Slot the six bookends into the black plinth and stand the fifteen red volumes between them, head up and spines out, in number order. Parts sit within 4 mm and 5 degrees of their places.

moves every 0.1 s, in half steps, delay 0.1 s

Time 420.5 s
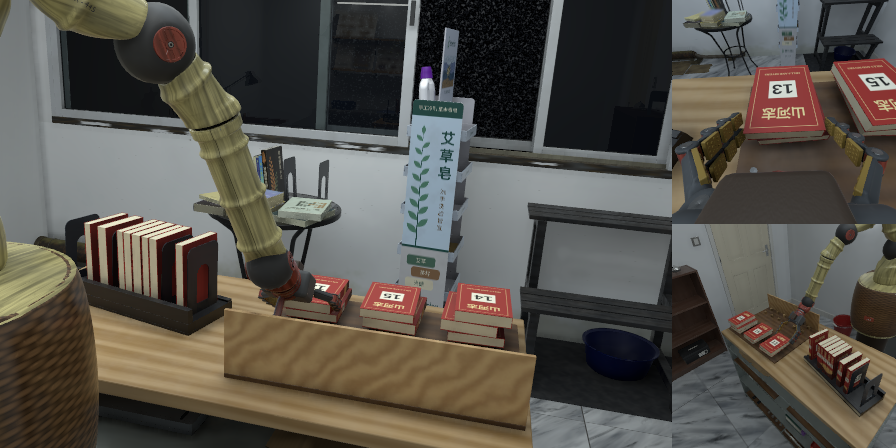C515 R490631560522558579596500473115e435498475

R498496498500500500460
R498496498500500500490
R498496498500500500490
R498496498500500500490
R498494498
R498490498496500500500
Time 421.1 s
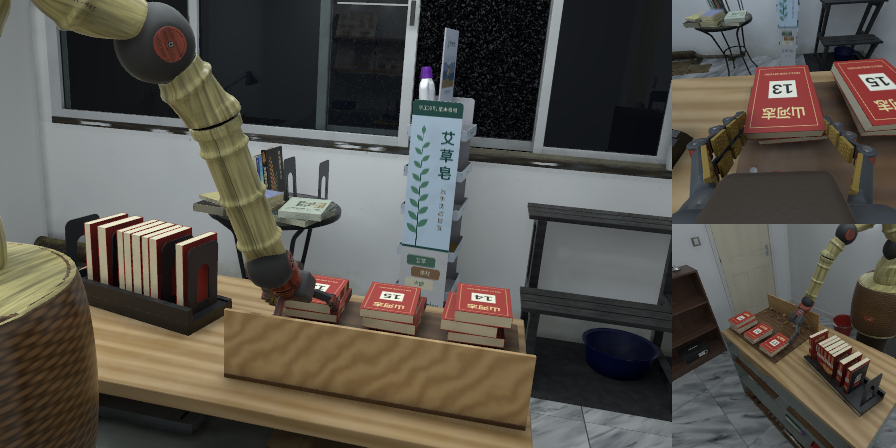C515 R490631560522558579596500473113e435498475

R498484500492500503500
R498476502486500503500
R498470504480500506500
R499460508474500506500
R501454510469500509500
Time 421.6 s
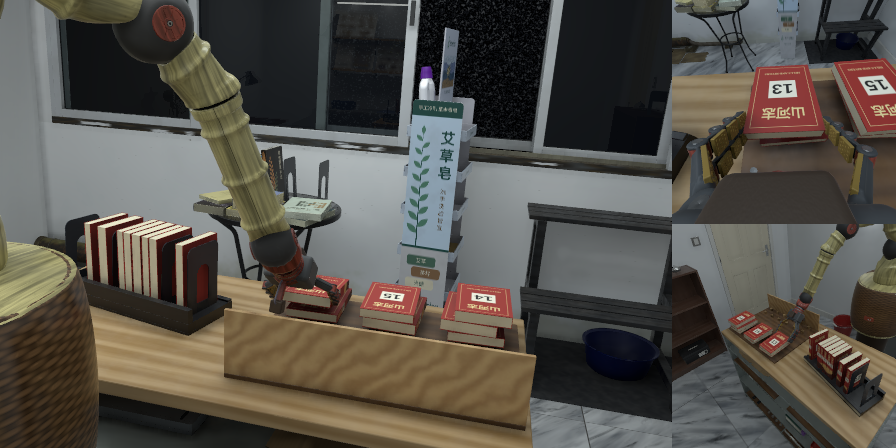C515 R490626561519569570596500473113e434488477

R501448514465500511500
R504450516467500511500
R504458516473500507500
R503464514476500506500
R501466514478500506500
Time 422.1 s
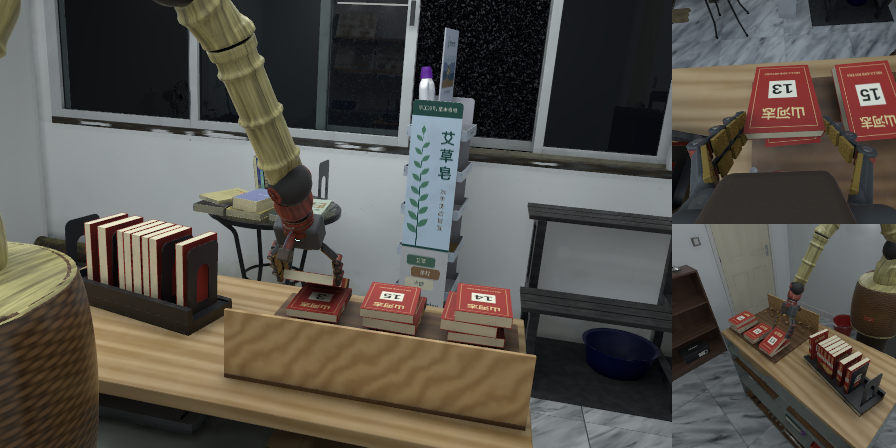C515 R491617565514585550596500473113e438471487

R502468516480500506500
R500472516480500506500
R502470518480500506500
R500464520478500506500
R502456522474500506500
